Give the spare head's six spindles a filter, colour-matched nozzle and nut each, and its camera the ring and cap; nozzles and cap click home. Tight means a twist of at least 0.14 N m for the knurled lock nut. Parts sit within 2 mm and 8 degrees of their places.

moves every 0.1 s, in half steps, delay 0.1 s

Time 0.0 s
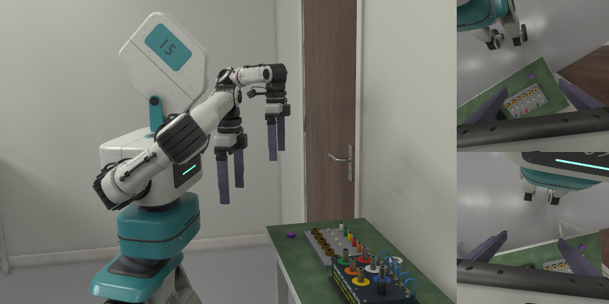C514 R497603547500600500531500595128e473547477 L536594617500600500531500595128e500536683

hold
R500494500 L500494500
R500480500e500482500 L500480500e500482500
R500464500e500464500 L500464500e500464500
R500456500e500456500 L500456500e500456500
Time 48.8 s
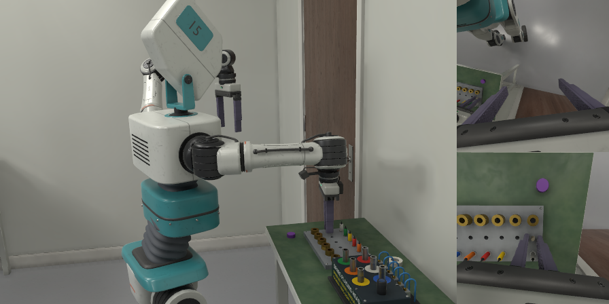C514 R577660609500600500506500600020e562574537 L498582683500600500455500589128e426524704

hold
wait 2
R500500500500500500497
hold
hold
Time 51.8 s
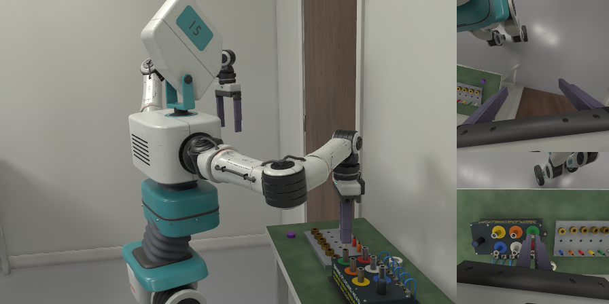C514 R570634530500600500506500600008e524573471 L498582683500600500455500589128e426524704

hold
R500504500
R500508500
R500510500
R500510500
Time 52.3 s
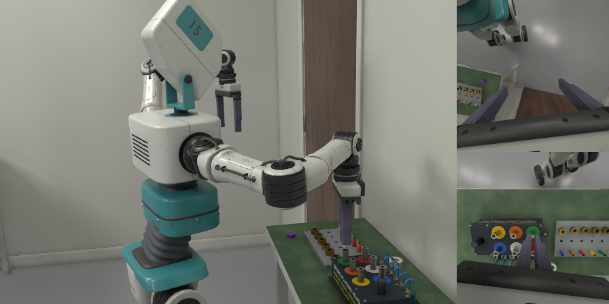C514 R570635529500600500506500600008e524573471 L498582683500600500455500589128e426524704

R500512500
R500512500
R500512500
R500510500
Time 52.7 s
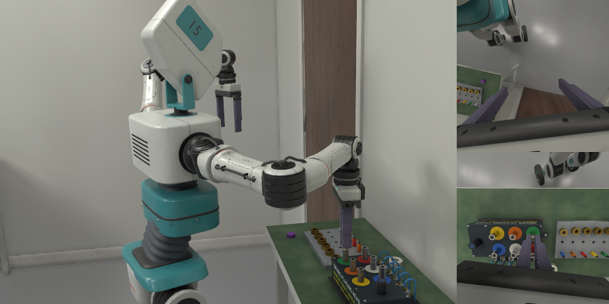C514 R570637529500600500506500600008e524573470 L498582683500600500455500589128e426524704

R500510500500500500512
R500508500
hold
hold
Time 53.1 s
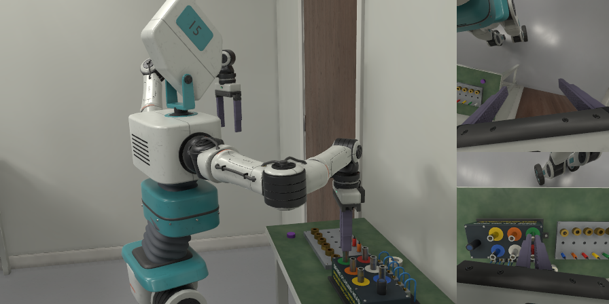C514 R570639529500600500506500600008e524573470 L498582683500600500455500589128e426524704

hold
hold
hold
hold
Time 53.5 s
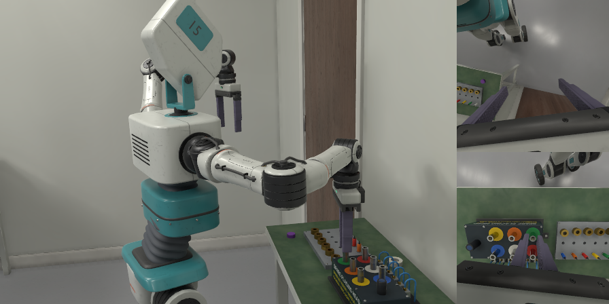C514 R570639529500600500506500600020e524573470 L498582683500600500455500589128e426524704

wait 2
R500496500
R504488506
R510484516
R526494536
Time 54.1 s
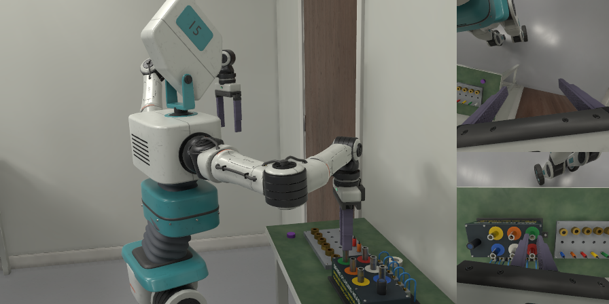C514 R571637530500600500506500600020e524573471 L498582683500600500455500589128e426524704

R542510558
R552526570
R554532576e570484566
R554532576e564486568
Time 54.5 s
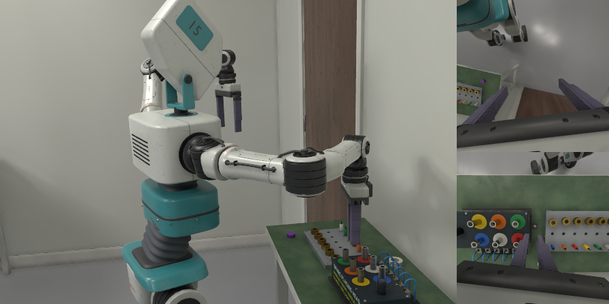C514 R580641543500600500506500600020e536570479 L498582683500600500455500589128e426524704

R552530570e556490568
R542530558
R532528544
R520522528
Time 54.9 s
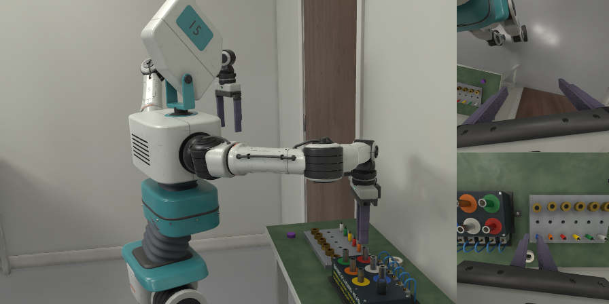C514 R590647557500600499506501600020e548568494 L498582683500600500455500589128e426524704

R510516514
R504508504
hold
hold
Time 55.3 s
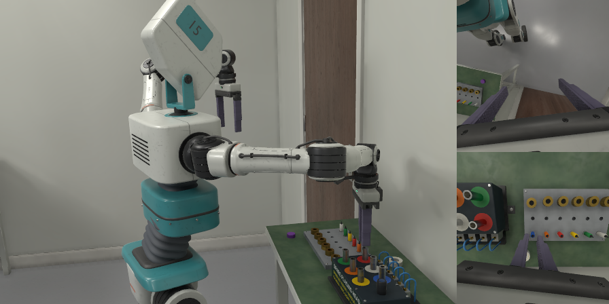C514 R592650560500600500506500600020e551569498 L498582683500600500455500589128e426524704

R500508500
R500518498
R500528498
R500532500
R500532502
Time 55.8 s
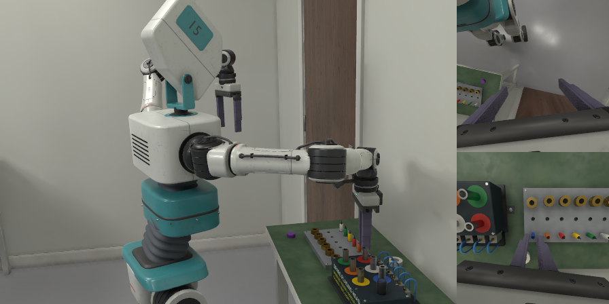C514 R592654560500600500506500600020e551571499 L498582683500600500455500589128e426524704

R500530500
R500520500
R500512500
hold
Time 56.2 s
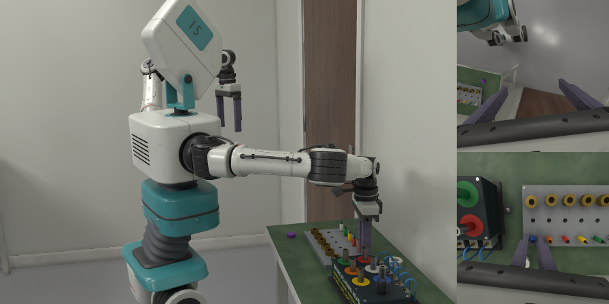C514 R592660560500600500506500600020e552573499 L498582683500600500455500589128e426524704

R500502500
R500500500500502500480
hold
R500500500500500500500
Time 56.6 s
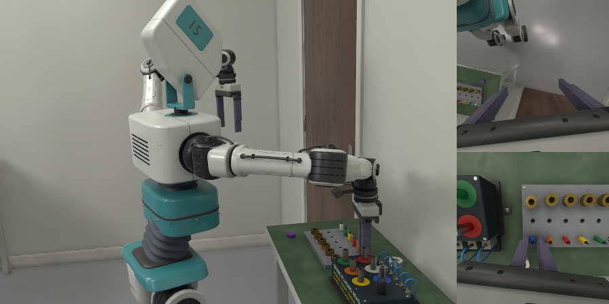C514 R592660560500600500506500600020e552573500 L498582683500600500455500589128e426524704

hold
hold
hold
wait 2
R500486500
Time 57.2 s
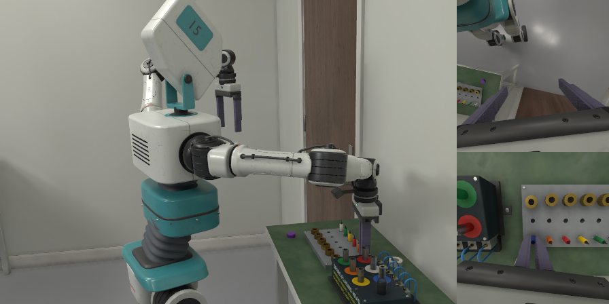C514 R592660560500600500506500600010e552573500 L498582683500600500455500589128e426524704

R500468498
R498448484
R496436466
R494428446
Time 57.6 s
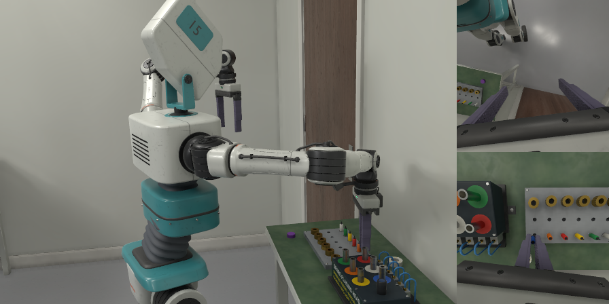C514 R592652557501600500506500600010e551571497 L498582683500600500455500589128e426524704

R492424430
R490434414
R491448406
R489464398
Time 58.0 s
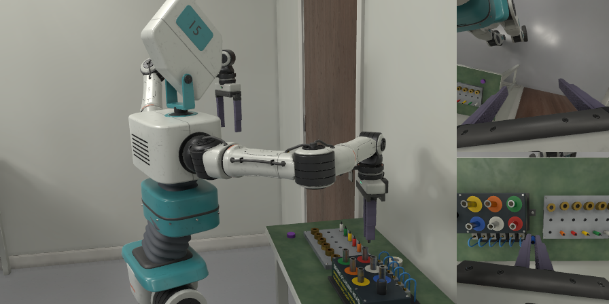C514 R590637541501600500506499600010e542569486 L498582683500600500455500589128e426524704

R489478394
R489488392
R491494394
R493498408
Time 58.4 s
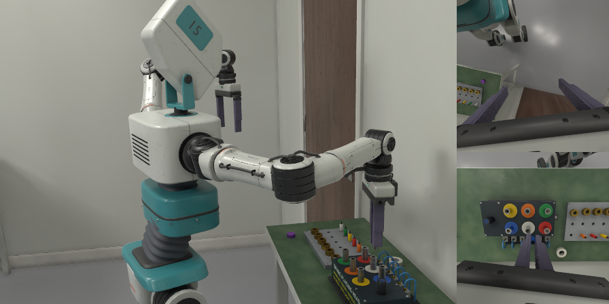C514 R588632518500600501506499600010e529571474 L498582683500600500455500589128e426524704

R492502428
R494508454
R498512474
R500508490
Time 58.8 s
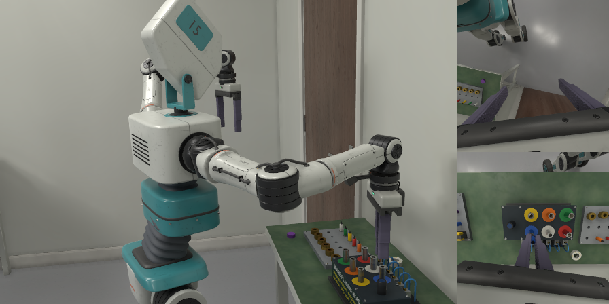C514 R586633504500600500506500600010e521574469 L498582683500600500455500589128e426524704

hold
hold
R500502500
R502506500
R500510498
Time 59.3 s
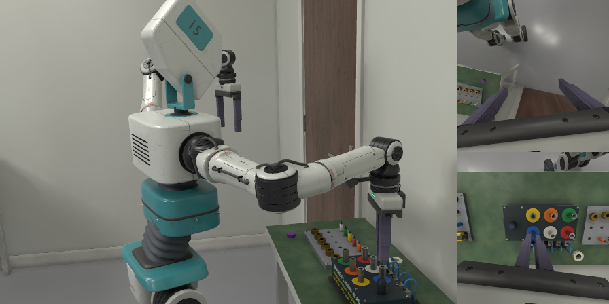C514 R586634504500600500506500600010e520574468 L498582683500600500455500589128e426524704

R500510500
R500510500
R500512500
R500514498
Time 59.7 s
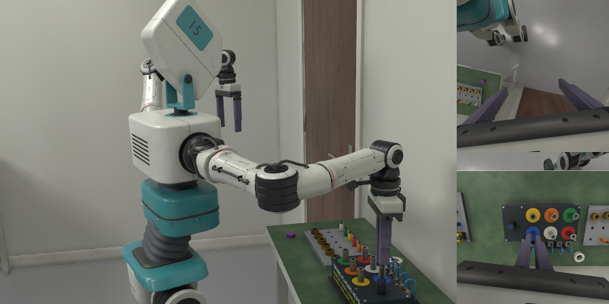C514 R586636504500600500506500600010e520574468 L498582683500600500455500589128e426524704

R500516498
R500518498
R500522498
R500526498
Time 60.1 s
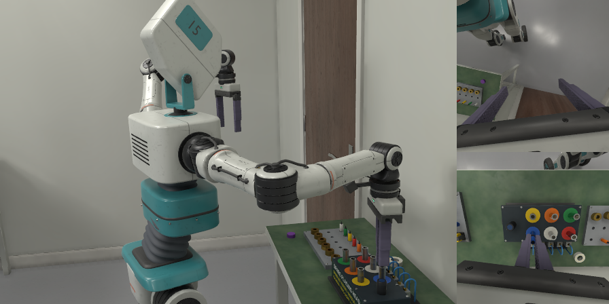C514 R586637504501600500506500600010e520574468 L497582683500600500455500589128e426524704

R500528498
R500532498
R500530498
R500532498
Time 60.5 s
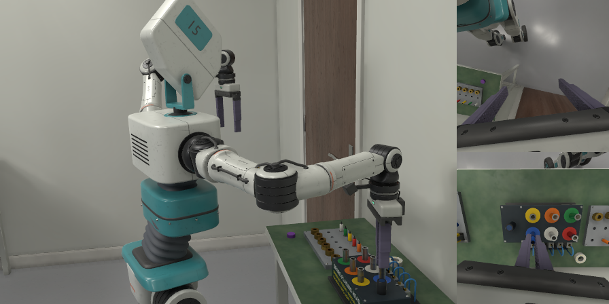C514 R586638504501600500506500600010e520574468 L497582683500600500455500589128e426524704

hold
hold
R500514498
R500498498
R500496498
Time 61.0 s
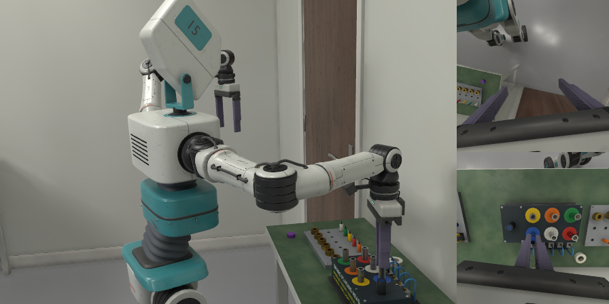C514 R586638504501600500506500600010e520574468 L497582683500600500455500589128e426524704

R500494498
hold
hold
R500500500
hold
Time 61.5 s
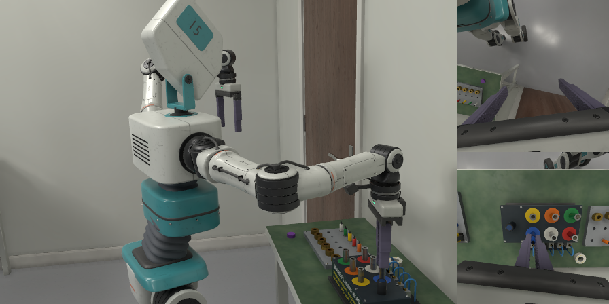C514 R586638504500600500506500600010e520574468 L498582683500600500455500589128e426524704

hold
hold
R498500500500500500512
hold
hold
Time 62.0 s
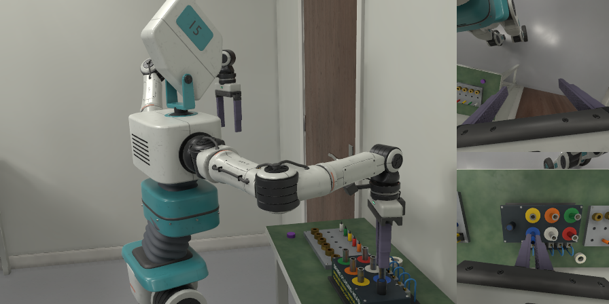C514 R586638504500600500506500600014e520574468 L498582683500600500455500589128e426524704

R500500500
hold
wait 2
R500486498
R500472498
